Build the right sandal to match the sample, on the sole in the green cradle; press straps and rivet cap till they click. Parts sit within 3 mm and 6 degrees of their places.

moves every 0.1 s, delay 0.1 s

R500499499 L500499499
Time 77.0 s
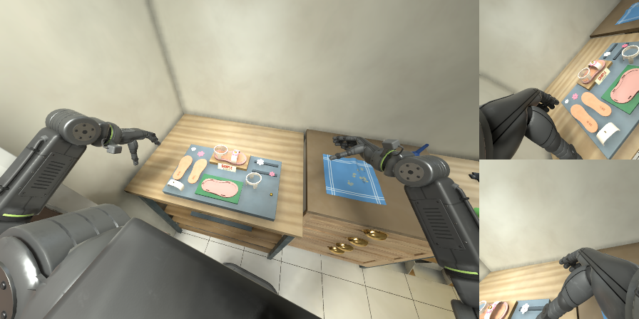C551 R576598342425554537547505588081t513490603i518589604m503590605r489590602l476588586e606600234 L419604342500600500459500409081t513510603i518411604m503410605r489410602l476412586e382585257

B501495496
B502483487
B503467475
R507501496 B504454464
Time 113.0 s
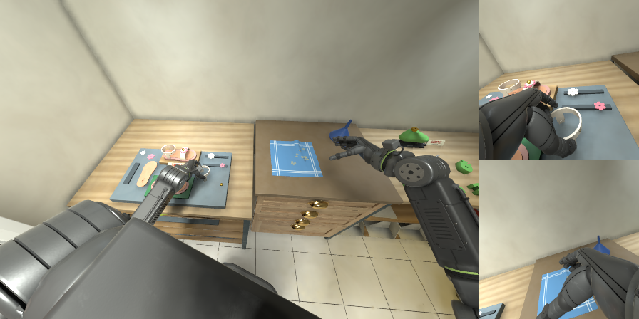C551 R576598342425555537546505588081t513490603i518589604m503590605r489590602l476588586e606600234 L455649354542588521541502409039t513491604i513414605m505464563r492466556l482468550e414621255

Lt500497500
hold
Lt500498500
Lt500498500
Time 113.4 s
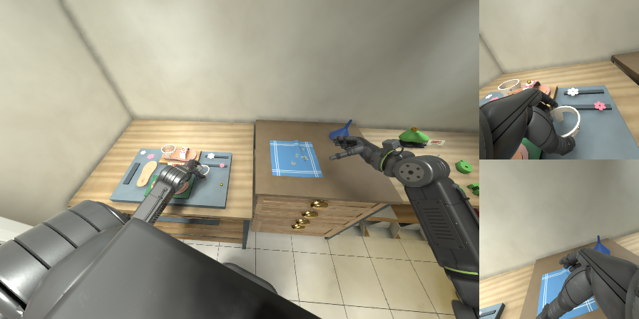C551 R576598342425555537546505588081t513490603i518589604m503590605r489590602l476588586e606600234 L455649354542588521541502409036t513488604i513414605m505464563r492466556l482468550e414621255

hold
Lt500502500i500503501
Lt500497500i500509502m500500499r500500499l501499499
Lt500502500i500504500l501500500
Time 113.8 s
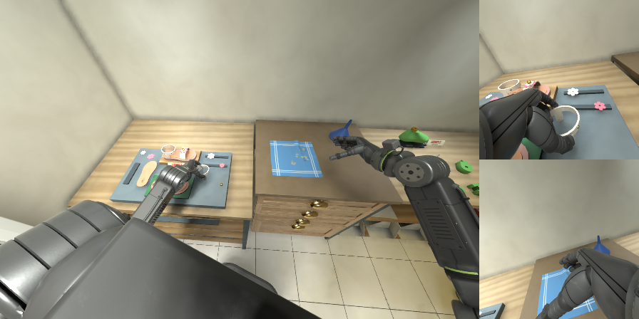C551 R576598342425555537546505588081t513490603i518589604m503590605r489590602l476588586e606600234 L455649354542588521541502409034t513488604i513417606m505464563r492466556l482468550e414621255

Lt500498500i500503499
Lt500497500i500502500
Lt500490499i500509502m500500498r500500498l500500498
Lt501484498i500517503m500500497
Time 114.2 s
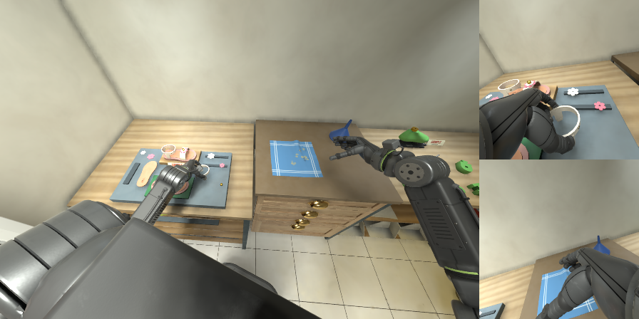C551 R576598342425555537546505588081t513490603i518589604m503590605r489590602l476588586e606600234 L455649354542588521541502409032t513486604i513420606m505464562r492466555l482468550e414621255

Lr500500497
Lt501484497i501518500m500500497l501500498
Li501518500m500500497r500500498
Lr500500498l501499498
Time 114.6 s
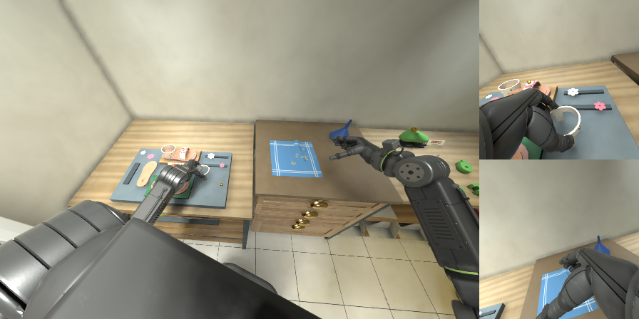C551 R576598342425555537546505588081t513490603i518589604m503590605r489590602l476588586e606600234 L455649354542588521541502409031t513486604i513422606m505464558r492466552l483467547e414621255

Lm500500497r500500498l500500498
hold
Li501516501m500500498r500500498l500500498
L499499499
L499497499m500499498r500499498l500499499
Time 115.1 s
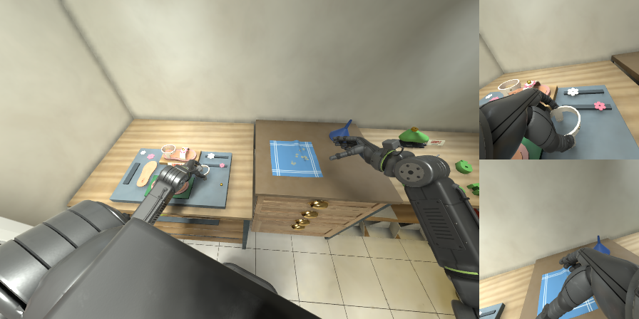C551 R576598342425555537546505588081t513490603i518589604m503590605r489590602l476588586e606600234 L455649354543588521541501409031t513486604i513421606m505464554r492467549l482467544e414621255

L499492499
L500480499
L497468498500501500500
L486463495500505500500
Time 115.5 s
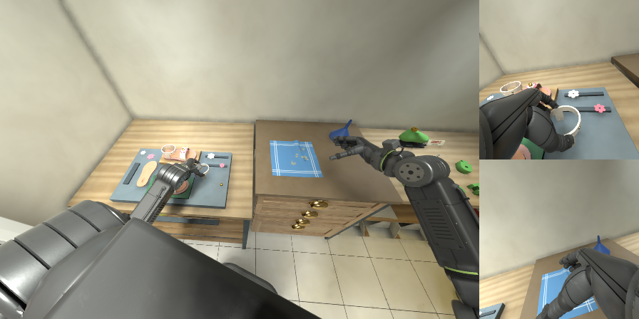C551 R576598342425554537546505588081t513490603i518589604m503590605r489590602l476588586e606600234 L455644354543588521541502409031t513486604i513421606m505463553r492466548l482466544e413620256

L472466491500510499500
L457476487500515499500
L447485484500517499500
L442491483500517500500
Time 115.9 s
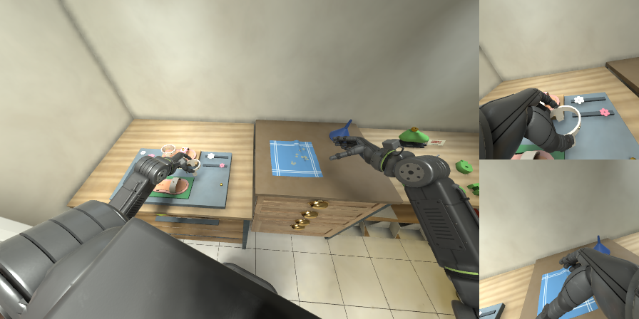C551 R576598342425554537546505588081t513490603i518589604m503590605r489590602l476588586e606600234 L443635350546588514527501404031t513486604i513421606m505463553r492466548l482466544e398609252

L440493483500517500500
L440494483500515500500e470455481
L440495483500514500500e485473482
L443501484500513500500e496489486
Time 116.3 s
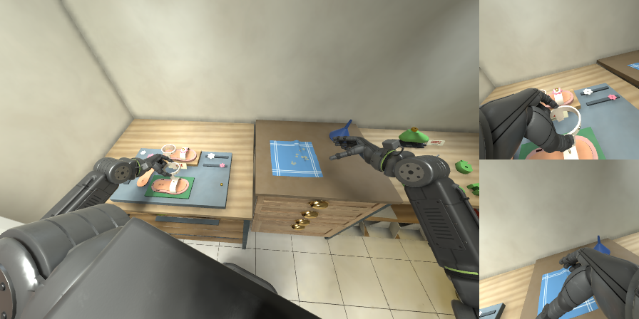C551 R576598342425554537546505588081t513490603i518589604m503590605r489590602l476588586e606600234 L422633344547588505509501400031t513486604i513421606m505463553r492466548l482466544e387594245

L450510485500514499500e500498493
L466523489500513499500
L482531494500512500500
L494529497500508501500
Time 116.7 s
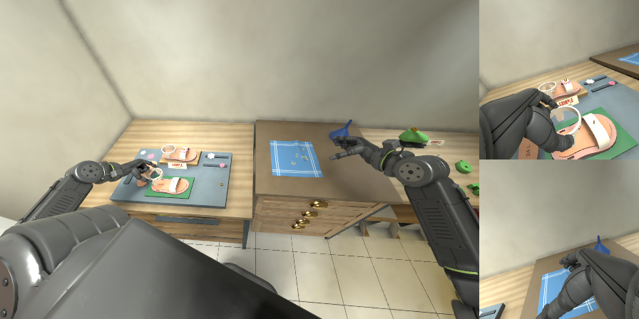C551 R576598342425555537546505588081t513490603i518589604m503590605r489590602l476588586e606600234 L409639340549587498493501400031t513486604i513421606m505463553r492466548l482466544e388594244

L499521499499505501500
L500511498
L500505499
hold
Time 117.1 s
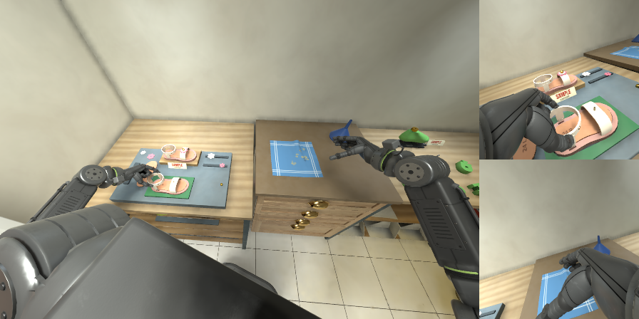C551 R576598342425555537547505588081t513490603i518589604m503590605r489590602l476588586e606600234 L408645340548588495489500401031t513486604i513421606m505463553r492466548l482466544e389596246

hold
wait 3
L501499498
hold
hold
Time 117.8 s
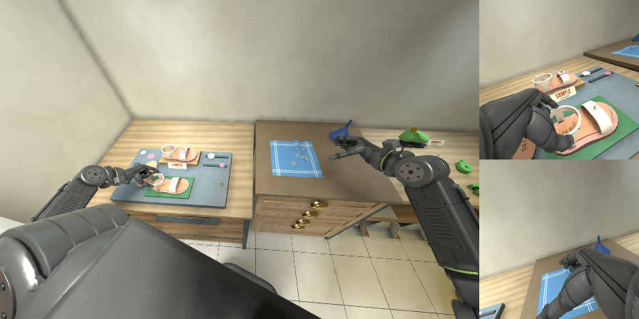C551 R576598342425555537546505588081t513490603i518589604m503590605r489590602l476588586e606600234 L408645340548588495489500401031t513486604i513421606m505463553r492466548l482466544e389596246

hold
L500502499500498500500
L500504499500496500500
L500505499
L500505499
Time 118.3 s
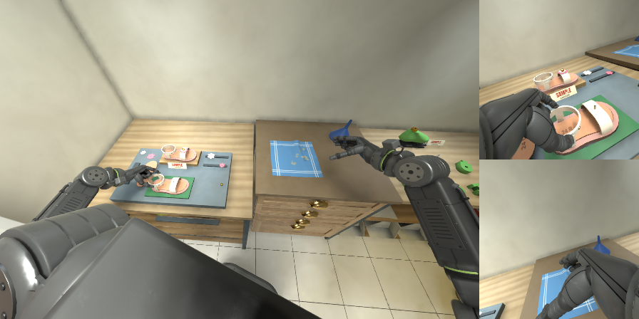C551 R576598342425555537546505588081t513490603i518589604m503590605r489590602l476588586e606600234 L408646340548588496492500400031t513486604i513421606m505463553r492466548l482466544e389597245

L500504499
hold
hold
hold
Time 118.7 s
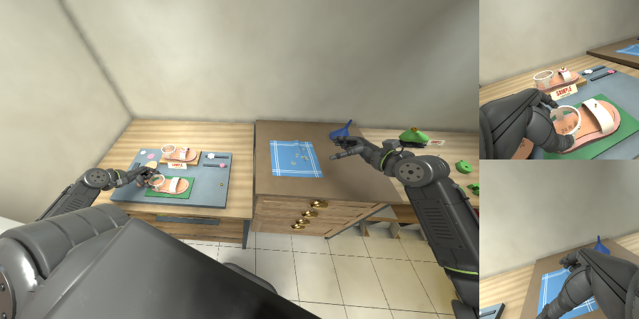C551 R576598342425555537546505588081t513490603i518589604m503590605r489590602l476588586e606600234 L408647340548588496492500400031t513485604i513421606m505463553r492466548l482466544e390597245

L500500498t502480496i500522500r500499499l500499499
L500502499t504467489i502536496m500500501
L500505499t505462485i503543493
L500507499t505460483i504544491m500499500r499499499
L500508498m500500499
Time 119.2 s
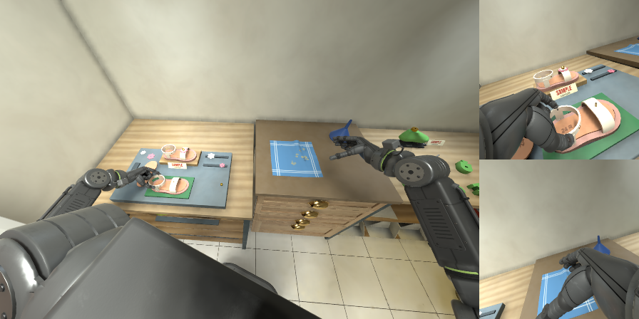C551 R576598342425555537546505588081t513490603i518589604m503590605r489590602l476588586e606600234 L408648340548588497492500400030t514484604i514422606m505462554r492465547l482465543e390598246

L501509499t503461484
L501509499i501545490
L501510499
L501511499
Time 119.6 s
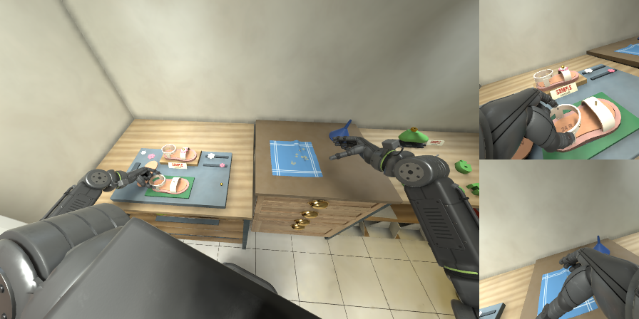C551 R576598342425554537547504588081t513490603i518589604m503590605r489590602l476588586e606600235 L408649341548588497492501400029t515484604i510421605m505462552r491464547l482465543e390598247

hold
L500511500
hold
L500511500
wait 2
L499501501499499500500t501479494i503524500
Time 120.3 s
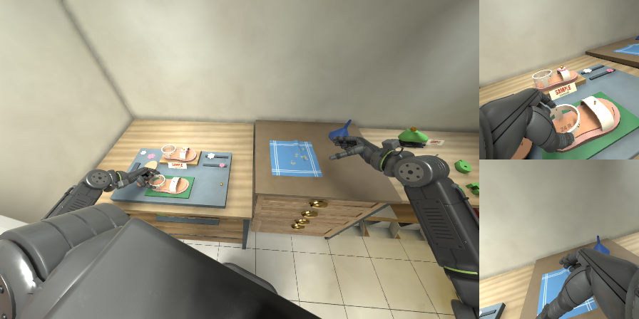C550 R576598342425554537546504588081t513490603i518589604m503590605r489590602l476588586e606600235 L408649341548588497491502400029t515484604i510421605m505462552r491464547l482465543e390599247

L500500500t499500500i499500500
L500500500498499500500t500501500i499499500
L500499499t500501500i499498500
L500497498t500501500i499498500
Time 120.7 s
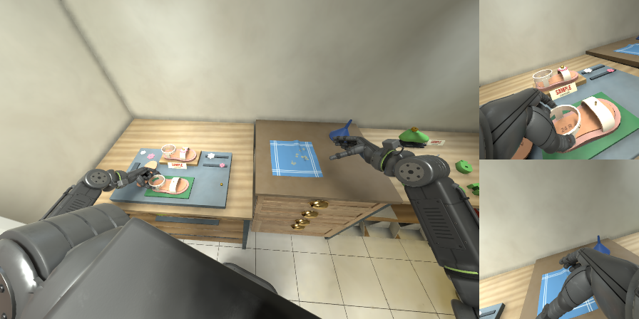C551 R576598342425555537546505588081t513490603i518589604m503590605r489590602l476588586e606600234 L408649340548588496492500400034t514487604i510419605m505462552r491464547l482465543e390598246

L500494498500499500500t500501500i500497500
L501490499t499511500i501493499m500501504r500500502l500500502
L501486499t499520500i502493499m500500505r500501503l500501503
L500484499t499521499m500500506r500502506l500502505
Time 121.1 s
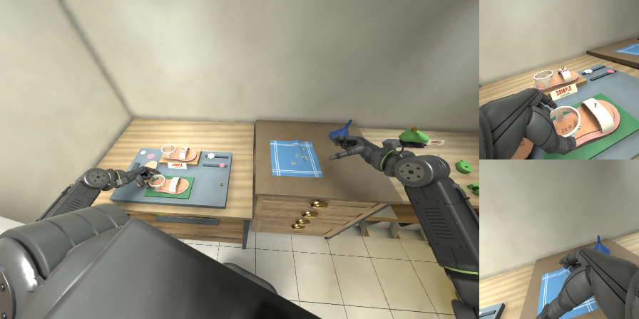C551 R576598342425555537546505588081t513490603i518589604m503590605r489590602l476588586e606600234 L408646340548588496493500400046t514497605i511412604m505463556r491465549l482466544e389597245

L500485499t499514498i502499500m500500505
L500490499m500500504r500500503l500500503
Lm500500503r500500502l501500501
Lm500500502l501500501
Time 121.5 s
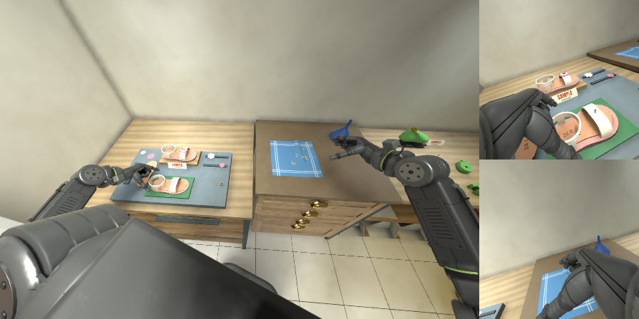C551 R576598342425555537546505588081t513490603i518589604m503590605r489590602l476588586e606600234 L408642340548588496493500400061t513510603i512411604m505463561r491466553l481467548e389596245

Lr500500502l501500501
Ll500500501
Ll500500501
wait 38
L500493499500499500500t500491500i500505501
L500487499500497500500t500487497i500510499
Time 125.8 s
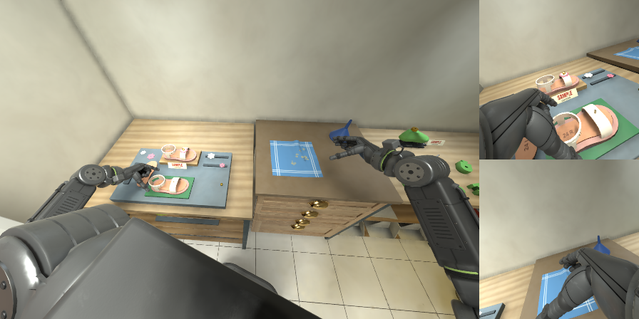C551 R576598342425555537546505588081t513490603i518589604m503590605r489590602l476588586e606600234 L408642340548588496493500400059t513509603i512412604m505463562r491466555l482467550e389595245

L500482499500490501500t500484490i500511495
L498482501500483501500t500487488i500512488e504501488
L495487506500479501500t500489490i500511488e510511491
L491494513500477500500t501492495i501510492
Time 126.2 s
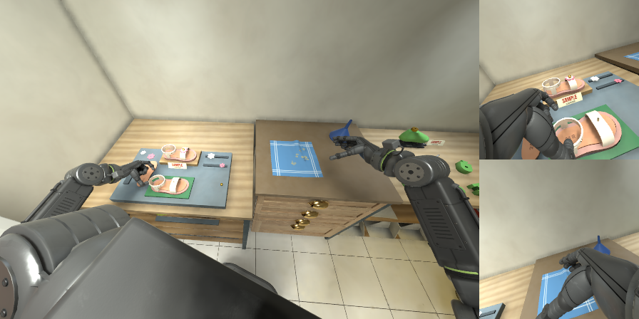C551 R576598342425555537546505588081t513490603i518589604m503590605r489590602l476588586e606600234 L408637341547588504509499400031t513490592i513429595m505463562r491466555l482467550e389596242

L487501521500476500500t500497498i500503497
L484507526500476501500t500497499i500503499
L482509528500476501500i500502499
L483510527500477501500t500493499i501508498m500500499r500500499l501500499
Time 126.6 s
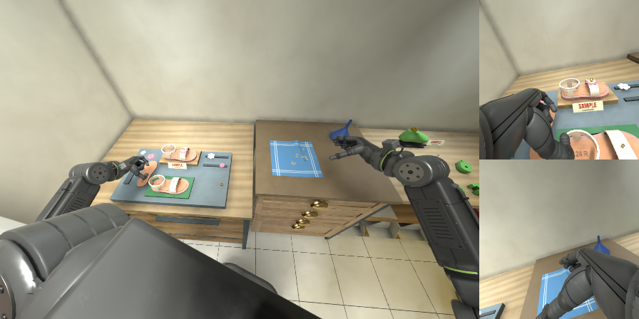C551 R576598342425555537547505588081t513490603i518589604m503590605r489590602l476588586e606600234 L403638349544588516536499407024t513486590i513435591m505463562r491466555l482467550e392601245

L484510525500476501500t500499500i500501500m500500501r500501500l501500500
L485510525500476502500t501494499i501507499m500500499r500500499l500500499
L485509525500476502500t500503500i499498501m500500501r500500501l500500501
L485510525500476502500t500502501
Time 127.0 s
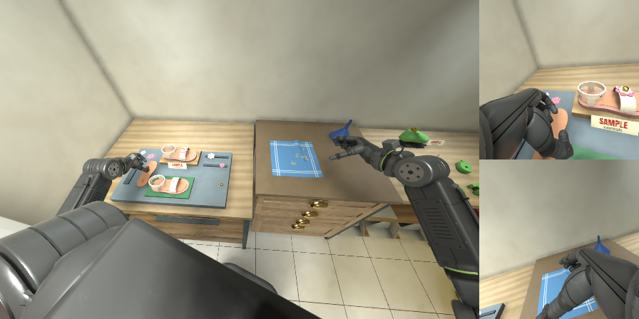C551 R576598342425555537547505588081t513490603i518589604m503590605r489590602l476588586e606600234 L397642359537589527560499420017t513481590i514440590m505463562r491466555l482467549e398608253

L485510525499476501500t500503501
L485510525499476501500i500499500
L485510525499476501500
L485510526500476501500
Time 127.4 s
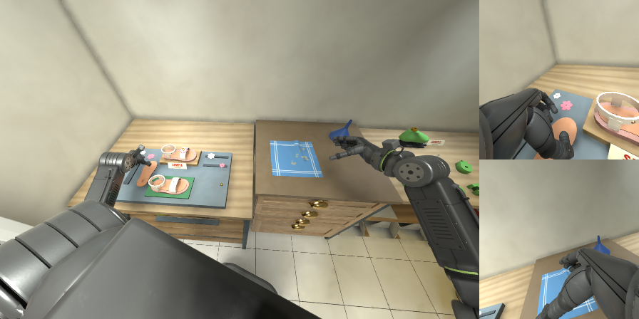C551 R576598342425555537547505588081t513490603i518589604m503590605r489590602l476588586e606600234 L391645368528589535580498440021t513484591i514437591m505463563r491466556l482467550e404614263

L484511528500476502500
L483512530500476502500
L484513528499476502500
L487513524499477501500
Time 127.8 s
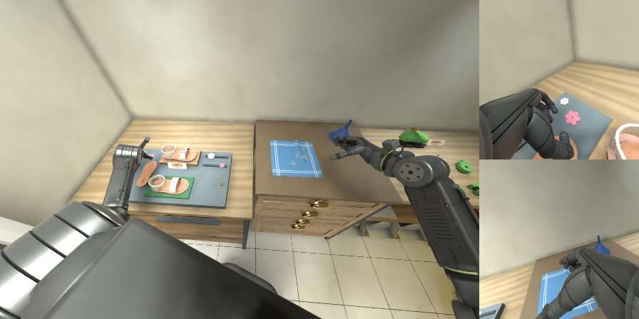C551 R576598342425555537547505588081t513490603i518589604m503590605r489590602l476588586e606600234 L385650378516590541594499465021t513484591i514437591m505463563r491466556l482467550e412617277

L492513515499479501500
L496513508500482501500
L499512502500488501500
L500509499
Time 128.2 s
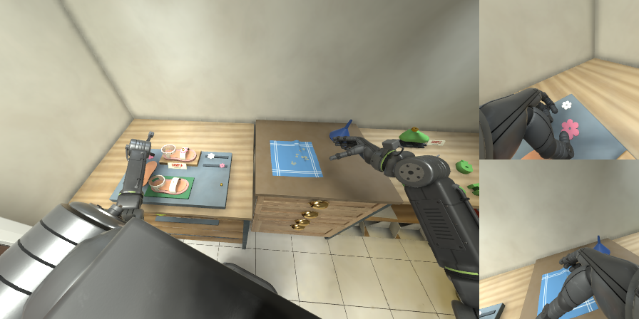C551 R576598341425555537547505588081t513490603i518589604m503590605r489590602l476588586e606600233 L382654383506590544599500486021t513484591i514437591m505463563r491466556l482467550e419618285

hold
hold
L500500499
hold
hold
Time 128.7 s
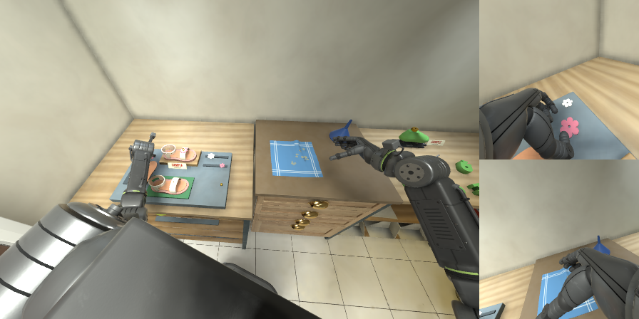C551 R576598341425555537547505588081t513490603i518589604m503590605r489590602l476588586e606600234 L382656383505590543599500488021t513484591i514437591m505463563r491466556l482467550e420618286

L501502502
L501505505
L502509508500499500500
L501512508
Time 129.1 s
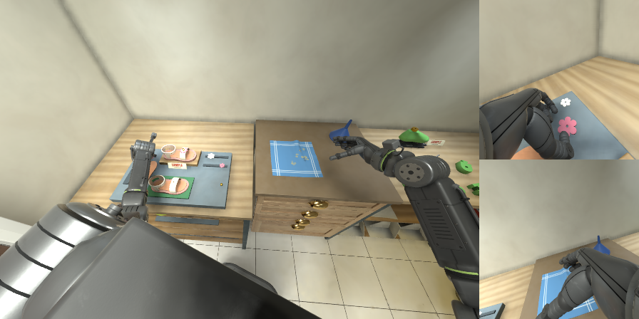C551 R576598341425555537547505588081t513490603i518589604m503590605r489590602l476588586e606600234 L383657384505590543599500488021t513484591i514437591m505463563r491466556l482467550e420617288

L501511505
L501509502
L501506500
L500504499
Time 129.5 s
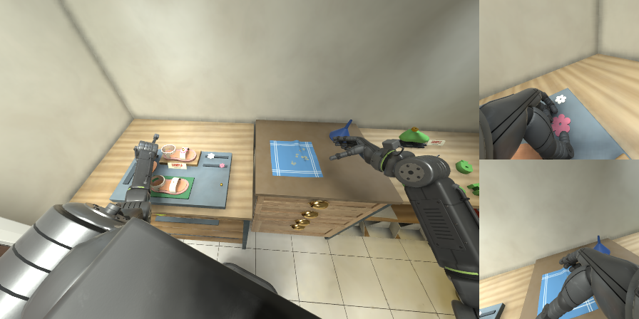C551 R576598341425555537546505588081t513490603i518589604m503590605r489590602l476588586e606600233 L383661386505590543599500489021t513484591i514437591m505463563r491466556l482467550e422617290

hold
hold
L500500499
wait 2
Lt500495500i500505500
hold
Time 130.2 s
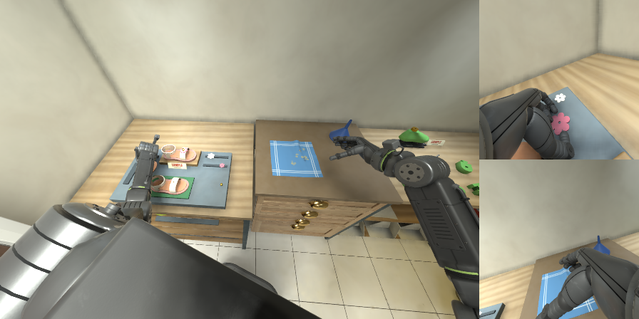C551 R576598341425555537546505588081t513490603i518589604m503590605r489590602l476588586e606600234 L383662386505590543599500489021t514484590i514438591m505463563r491466556l482467550e422617290

hold
Lt500497500i500505500
Lt499500500i500502500
L500501499t500497498i501505498m500500498r500500498l500500498
L500501499t500493498i501507497m500500497l501500498
L500500499t500492498i501508497r500500497
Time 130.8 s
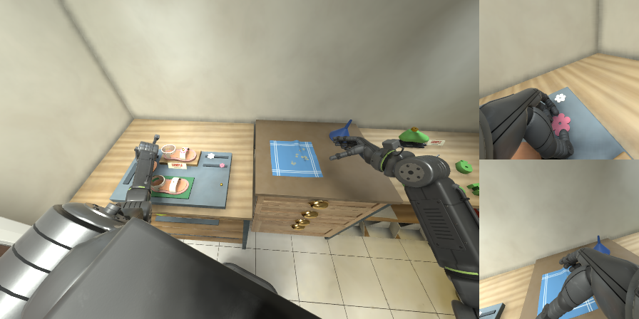C551 R576598341425555537546505588081t513490603i518589604m503590605r489590602l476588586e606600234 L383662386505590543599500489017t514482590i514442591m505463562r491466555l482467549e422617290

Lt500491498i501510497m500500497l501499498
Lt500491497m500500497r500500498l501500498
Lr500500498
Lm500500497r500500498l500500498
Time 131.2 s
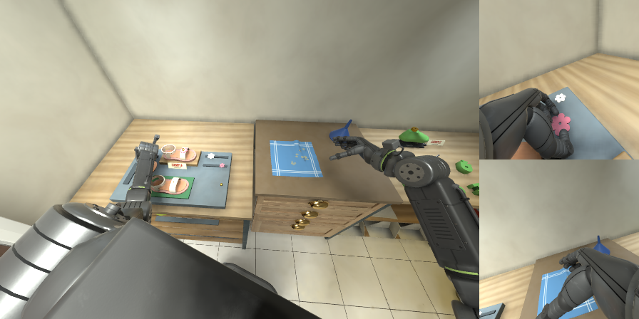C551 R576598342425555537546505588081t513490603i518589604m503590605r489590602l476588586e606600234 L383661386505590543599500489016t514481591i514442592m505463557r492466552l483467547e421617290

hold
Lm500500498r500500498l500500498
L500498499m500500498r500500498l500500498
L500495499
L503486495500502500500t500492497i502508496m500499498r500499498l500499499
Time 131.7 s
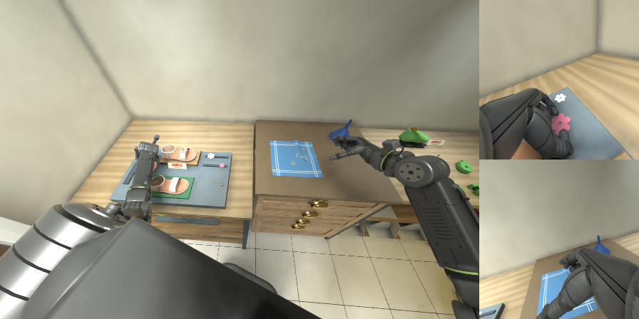C551 R576598341425555537546505588081t513490603i518589604m503590605r489590602l476588586e606600234 L383661386505590543599500489016t514481591i514442592m506463554r492466549l482467544e422617290

L509474489501506500500t500495498i501506497l500499499
L520470478500510500500t500496499i501505498r500499499
L533474466500512500500t500495498i501506498r500499500l500499500
L542481457500512500500t500494498r500499499
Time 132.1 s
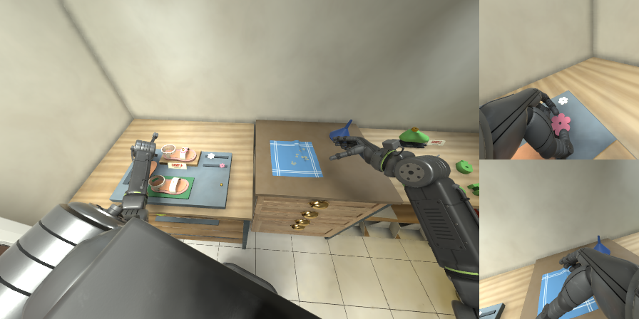C551 R576598341425555537546505588081t513490603i518589604m503590605r489590602l476588586e606600233 L388653380509590543598500480017t514481591i514442592m505462553r492465548l482466543e420620281

L547486452500512500500i501507497l500499500e502514446
L549488451500513499500t500493497i501508496e502510446
L549488450500514499500t500492497i501509496e502506446
L549489450500514499500t500491497i501510496r500499500e504503448
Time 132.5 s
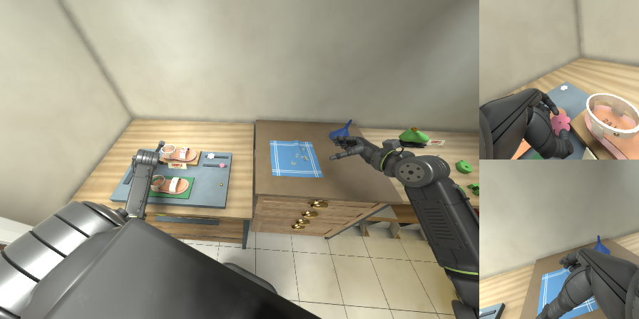C551 R576598342425554537546505588081t513490603i518589604m503590605r489590602l476588586e606600234 L405648364514590541594501466017t514481591i514442592m505462553r492464547l481465543e421624262

L549488450500514499500e504500449
L548490451500514499500e505497451
L548492451500514500500e503494452
L539498460500512500500e497491460
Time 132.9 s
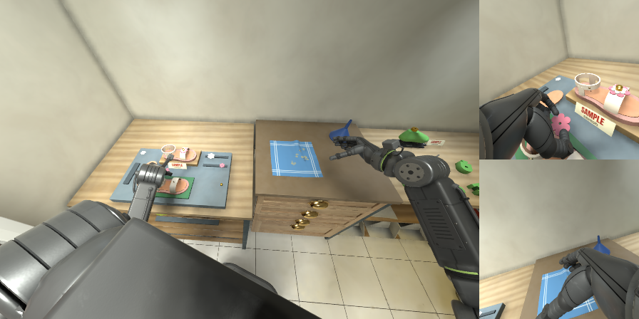C551 R576598342425554537546505588081t513490603i518589604m503590605r489590602l476588586e606600234 L421645347521590539587501451017t514481591i514442592m505462553r492464547l481465543e423624245

L524506475499509499500
L510510489499506499500
L502509497e491495497
Lt500494497i501507497e491495500
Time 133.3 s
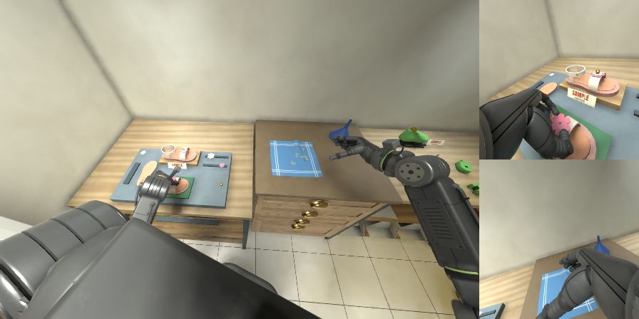C551 R576598342425554537546505588081t513490603i518589604m503590605r489590602l476588586e606600234 L427647341524590536583500444017t514481591i514442592m505462553r492464547l481465543e421621238

L500502499t500496498i501505498
L500500499m500500501r500501500
Lr500501501l501501501
hold
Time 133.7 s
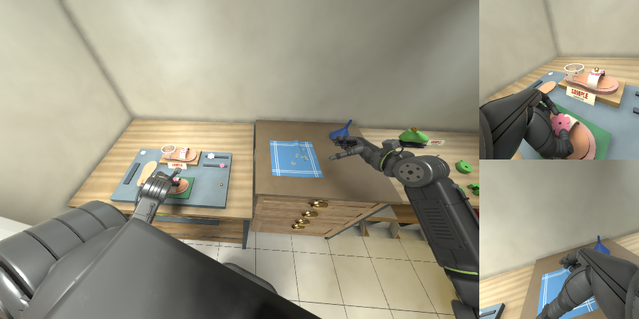C551 R576598342425554537546505588081t513490603i518589604m503590605r489590602l476588586e606600234 L428647341524590536583500444017t514481591i514442592m505462554r492465548l482466544e419621238

hold
hold
hold
L499500499
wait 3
L499501499502500499500
L499502499503501499500
L499504499503501499500
L499505499
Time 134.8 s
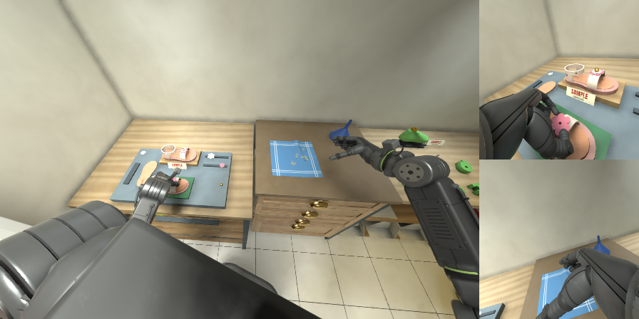C551 R576598342425555537546505588081t513490603i518589604m503590605r489590602l476588586e606600234 L427648341525589538583501444017t514481591i514442592m505462554r492465548l482466544e419620237

L499506499
L500505499m500501501
L500505499t499495498i501506498
L499504500t498494498i501507498m500500499r499499499l500499499
